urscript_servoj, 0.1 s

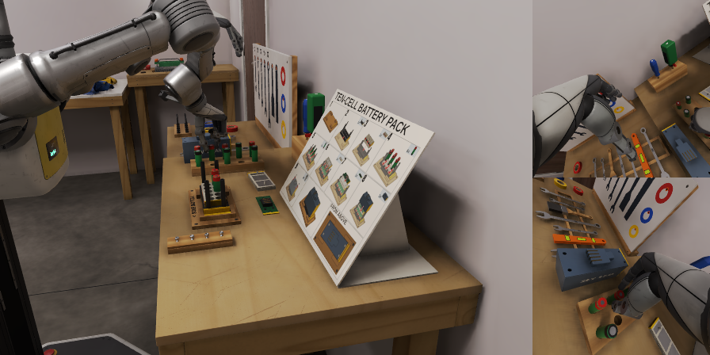R joints 113 17 -97 92 -106 46 -108, 503 219 69, 0 0 -100, 77 64 0, 13, tips 15 30 134, 16 72 135, 7 47 80, -11 43 71. L joints 58 78 -13 123 82 -103 52, 560 368 326, 0 0 -100, -100 0 0, 104, tips 9 10 133, 25 -112 135, 6 -113 135, -11 -113 131. Torso joints 638. Base. Camera 419 -1038 448, 18 91 -36, 98 -21 -2
servoj([1.9748, 0.2987, -1.6878, 1.6044, -1.8438, 0.8109, -1.8898]) # right
rq_move(222) # right
set_thumb([0.015, 0.030, 0.134]) # right
set_index([0.016, 0.072, 0.135]) # right
set_middle([0.007, 0.047, 0.080]) # right
set_ring([-0.011, 0.043, 0.071]) # right
servoj([1.0115, 1.3623, -0.2296, 2.1481, 1.4255, -1.7958, 0.9013]) # left
rq_move(0) # left
set_thumb([0.009, 0.010, 0.133]) # left
set_index([0.025, -0.112, 0.135]) # left
set_middle([0.006, -0.113, 0.135]) # left
set_ring([-0.011, -0.113, 0.131]) # left
set_torso([0.638])
set_base([0.000, 0.000, 0.0000])

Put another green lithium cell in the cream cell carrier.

rq_move(227) # right
set_thumb([0.015, 0.032, 0.134]) # right
set_index([0.016, 0.069, 0.135]) # right
set_base([0.000, 0.000, 0.0002])
